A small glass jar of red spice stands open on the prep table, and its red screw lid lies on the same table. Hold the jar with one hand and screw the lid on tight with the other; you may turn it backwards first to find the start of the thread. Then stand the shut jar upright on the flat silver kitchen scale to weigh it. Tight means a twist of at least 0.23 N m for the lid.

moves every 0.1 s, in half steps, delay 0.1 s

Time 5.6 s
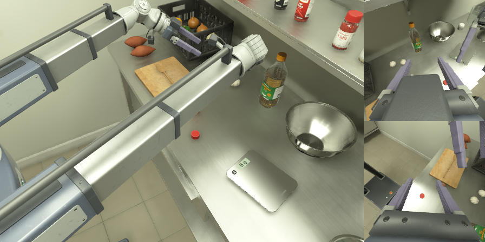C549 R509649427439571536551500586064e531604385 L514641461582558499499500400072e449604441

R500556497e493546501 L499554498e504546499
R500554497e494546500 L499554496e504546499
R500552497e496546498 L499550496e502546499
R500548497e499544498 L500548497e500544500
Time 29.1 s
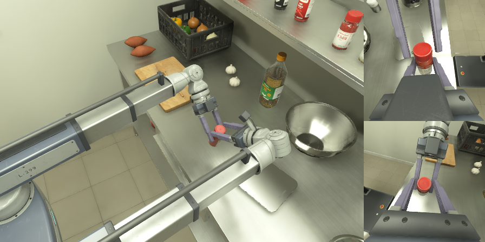C549 R530680397440552561570497572050e547648346 L530693397533573440414497449041e491648419

R497496497508464493500 L496496498497530508500
R497498497506464495500 L496498501497530508500
R497498497509462495500 L496498501499530508500
R497496497509466495500 L496496498498528507500
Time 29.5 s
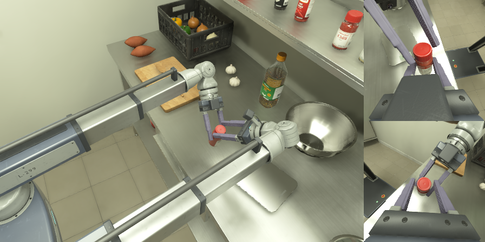C549 R529681397428552546548490587050e555648355 L530693397516573433406491468041e501648424

R497496497506478498500 L496496498500518506500
L499496498500506503500
hold
hold
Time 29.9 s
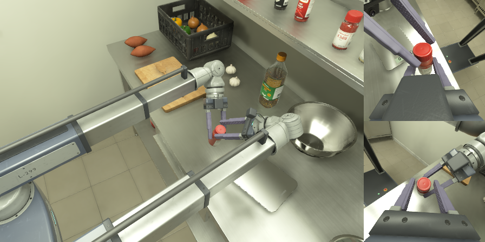C549 R529680397423552538536486592050e557648358 L530693397506572431403488479041e505648425

R499498498500500500460 L499496498500500500490
R499498498500500500460
R499498498500500500460
hold
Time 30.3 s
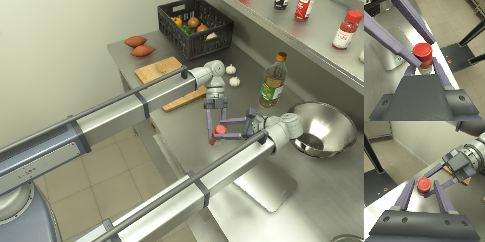C549 R529680397423552538536486592046e557648358 L530693397506572431403488479041e506648425

R499498498500500500460
R499498498500500500490
R499498498500502500490 L499498498502498499500
R499498498497516503490 L499498498502488496500
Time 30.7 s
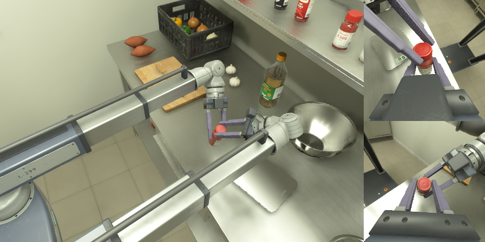C549 R529680397423552538536486592038e557648358 L530693397506572431403488479041e506648425

R499498498493530504500 L500496497502476493500
R499496498491536505500 L500496497502470490500
R500498500491536505500 L500496497503470492500
R500498500492538507500 L500498500503470492500
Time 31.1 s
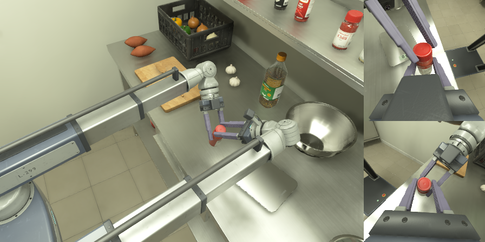C549 R529680397432552552557493582038e551648350 L530693397523572435408493460041e496648422

R501498502492538507500 L500498500503470492500
R500498500494538505500 L500496500505470493500
R502498499495538507500 L500496500505468493500
R502498499495536507500 L500498500505468493500
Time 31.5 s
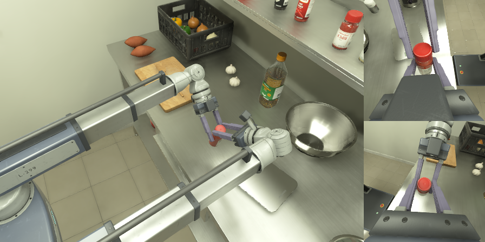C549 R530680398444552565575498566038e545648344 L531693397538572443418499443041e488648418

R502498499495536507500 L500498500505468493500
R502498499494538508500 L500496500506470495500
R502498499497538508500 L498496501506470495500
R502498499497538508500 L498496501506470495500
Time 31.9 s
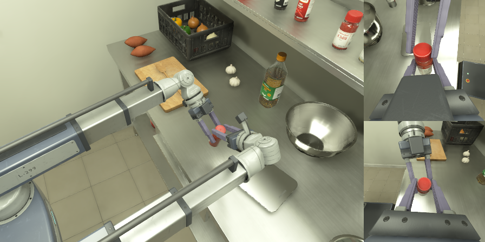C549 R530681398462552577591506540038e533648336 L531693397554572457435505424041e477648408

R502498499497538508500 L500496503508470493500
R502498499498536510500 L500496503509470495500
R502498499498536510500 L498496504507470496500
R502498499496536511500 L498496504507470496500
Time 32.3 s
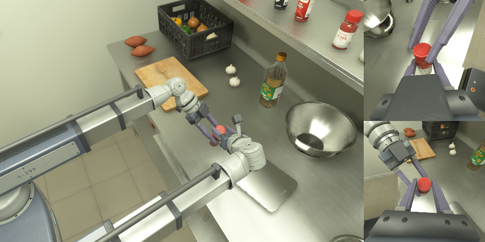C549 R531681398478552582598512518038e525648332 L531693398563572472450510414041e472648401

R502498499498538513500 L498496504510470497500
R502498499498538513500 L498496504510470497500
R502498499499538514500 L498496504511472498500
R502498499499532511500 L498496504510476497500
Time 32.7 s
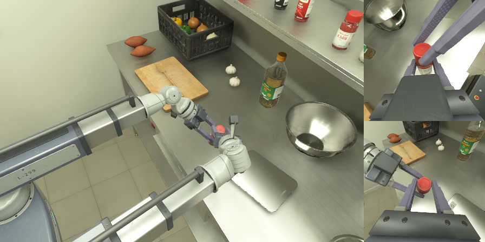C549 R531681398497552585597522490039e513648330 L531693398569572491469518406042e467648390

R502498499499524508500 L498496504509482498500
R500500497500514506500 L500496500504488499500
R500500497 L500496500
hold
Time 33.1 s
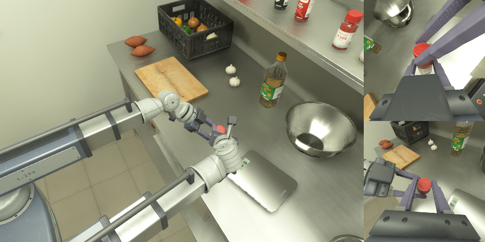C549 R531681398503552585595525482038e510648329 L530693399569572498476521405041e466648386

hold
L500496503502496499523
hold
hold
L500498500
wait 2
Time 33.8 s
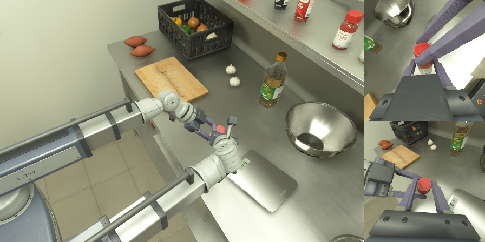C549 R531681398504553585595525480038e510648329 L531693399569572499476521405050e466648386

hold
hold
R510500497500500500500 L499498498497502500500
R529502488499502498500 L500498497494510500500
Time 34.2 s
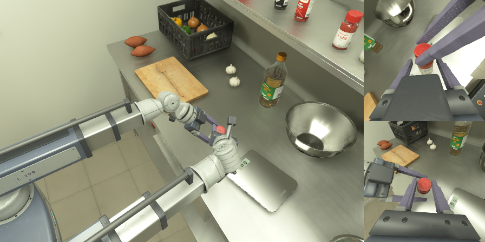C549 R531681398504553585595525480038e509648329 L531693399570572500477522405064e466648385

R553508476495504497500 L502496496492516499500
R572514467491504492500 L502494496490520498500
R581518459488502489500 L500494494492518499500
R583520452485498489500 L500496497494512500500
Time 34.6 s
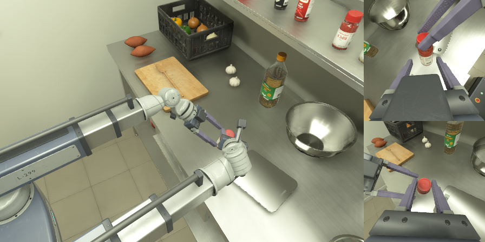C549 R544683393508557582595521477038e520648326 L531692398569571487467516407064e467648392

R581522446485496489500 L500498497496508501500
R578522446484496487500
R578522443484494487500 L499498498
R578520443484494487500
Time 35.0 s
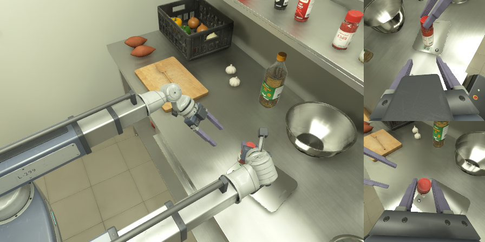C549 R559688383510564576597511477038e531648323 L531692398568571482462513408064e468648394

R569518448485494489500
R548512464489496491500
R529506478493498495500
R511502491
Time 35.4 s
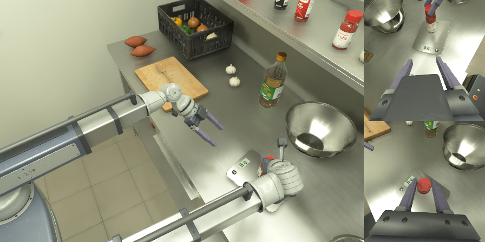C549 R573692373513570570598502481038e543648318 L531692398568571482462513408064e468648394

R502500496499500498500
R499498498
hold
hold
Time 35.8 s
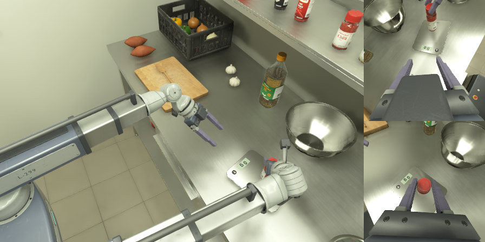C549 R575692372513571569598500481038e544648318 L531692398568571482462513408064e468648394

R498502501 L499502498
R499514498e500518500 L499514498e500518500
R499528498e502532499 L500530500e500532500
R499536498e502538499 L500536500e500538500
R500528500e500532500 L499528498e500532500
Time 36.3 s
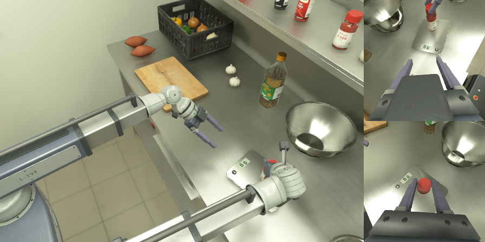C549 R575697372513571569598500481038e544653318 L531697398568571482462513408064e468653394

R499512498e500514500 L497512500e499514498
hold
L500498500
R500500500
